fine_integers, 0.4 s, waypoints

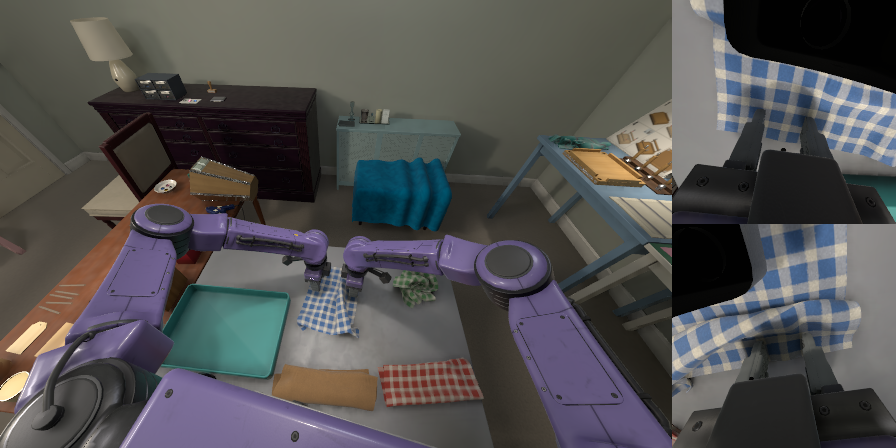R 478 37 14, 1 0 -100, 100 1 1, 42. L 470 165 14, 0 0 -100, -100 -1 0, 43. Base. Camera 126 18 730, 64 15 -75, 23 -97 0
47755,3673,1373,22052,22283,39,4168,46975,16538,1362,-22362,22035,25,4296,0,0,0

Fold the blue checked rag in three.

47827,2974,1159,22047,22290,37,4175,46944,16530,1138,-22371,22039,41,3998,1,0,-1
